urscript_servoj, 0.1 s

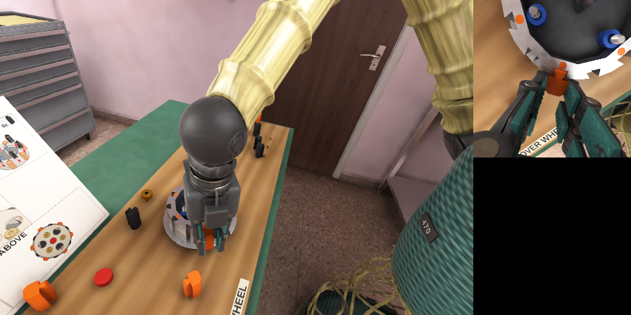R joints 137 0 48 106 139 50 125, 604 154 83, -1 0 -100, -84 -55 1, 22. Torso joints 509. Camera 518 389 463, 18 -78 -60, -95 -30 10
servoj([2.3931, 0.0011, 0.8355, 1.8542, 2.4312, 0.8770, 2.1766])
rq_move(205)
set_torso([0.509])

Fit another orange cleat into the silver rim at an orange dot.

servoj([2.3852, -0.0036, 0.8293, 1.8563, 2.4251, 0.8655, 2.1800])
rq_move(182)
